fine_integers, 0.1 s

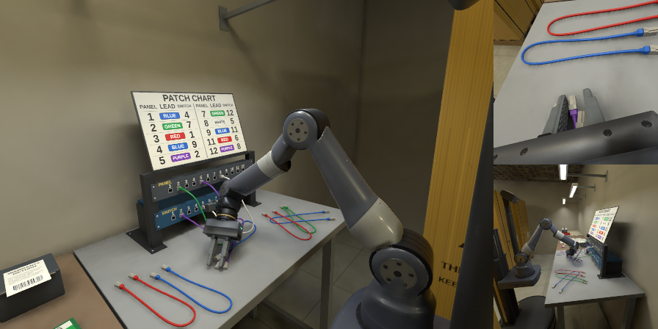R 481 187 866, -30 63 -72, 91 42 -1, 26. Base. Camera -25 585 1298, 66 -71 -22, -74 -68 -3
48131,18736,86577,-13198,-20479,-5217,2589,0,0,0

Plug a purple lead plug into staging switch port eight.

48038,18479,86420,-13483,-20551,-5217,2288,-1,2,1
